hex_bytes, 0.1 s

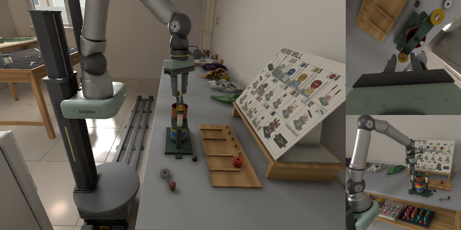R 33 253 666, 4 100 -4, -73 0 -68, 38. Base. Camera 1240, 1 47 88, 100 -3 0

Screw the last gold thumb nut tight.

8037FB8037FA7EA800C5D800800800
